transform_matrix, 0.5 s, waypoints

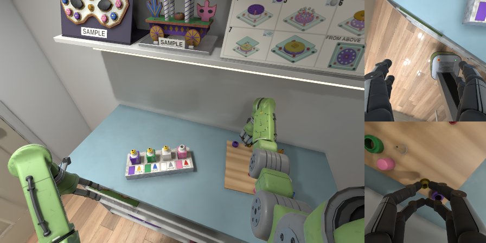R 586 -468 78, 0 0 -100, -16 99 0, 10, tips 19 -13 147, 18 13 147, -18 5 144, -18 -7 144. L 395 332 166, 0 0 -100, 0 -100 0, 126, tips 18 74 147, 18 -74 147, -18 -74 147, -18 74 147. Base. Head -10 45. Camera 114 -16 780, 70 -12 -71, -17 -98 0
right matrix: -0.987 -0.159 0.002 0.586 -0.159 0.987 -0.004 -0.468 -0.001 -0.004 -1.000 0.078; gripper: 0.010; thumb: 0.019 -0.013 0.147; index: 0.018 0.013 0.147; middle: -0.018 0.005 0.144; ring: -0.018 -0.007 0.144
left matrix: 1.000 -0.001 -0.002 0.395 -0.001 -1.000 0.002 0.332 -0.002 -0.002 -1.000 0.166; gripper: 0.126; thumb: 0.018 0.074 0.147; index: 0.018 -0.074 0.147; middle: -0.018 -0.074 0.147; ring: -0.018 0.074 0.147
base: 0.000 0.000 0.000
head: -0.173 0.784

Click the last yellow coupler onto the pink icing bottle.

right matrix: -0.875 -0.485 0.001 0.588 -0.485 0.875 0.003 -0.282 -0.003 0.002 -1.000 0.132; gripper: 0.000; thumb: 0.019 -0.003 0.142; index: 0.018 -0.001 0.141; middle: -0.018 0.000 0.141; ring: -0.018 -0.001 0.141
left matrix: 1.000 -0.001 0.000 0.396 -0.001 -1.000 0.000 0.333 0.000 0.000 -1.000 0.166
